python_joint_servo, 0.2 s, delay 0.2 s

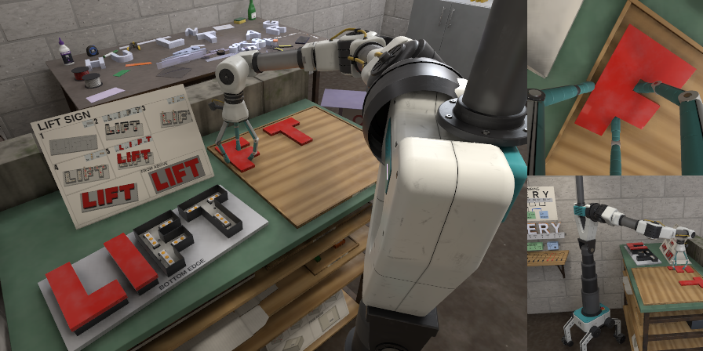R joints 42 76 -52 73 -97 78 -58, 466 -579 879, 0 0 -100, -62 -78 -1, 67, tips 0 -43 199, 33 20 199, -32 20 199. Torso joints 433. Base. Camera 98 352 1549, 23 -76 -60, -96 -27 -3
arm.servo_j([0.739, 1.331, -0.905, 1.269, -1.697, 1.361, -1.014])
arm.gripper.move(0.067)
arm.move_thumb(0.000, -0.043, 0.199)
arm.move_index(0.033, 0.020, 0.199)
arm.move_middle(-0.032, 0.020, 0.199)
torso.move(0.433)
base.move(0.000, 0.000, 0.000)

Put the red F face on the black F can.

arm.servo_j([0.744, 1.330, -0.906, 1.270, -1.704, 1.369, -1.010])
arm.gripper.move(0.048)
arm.move_thumb(0.000, -0.019, 0.195)
arm.move_index(0.009, 0.004, 0.193)
arm.move_middle(-0.010, 0.004, 0.193)
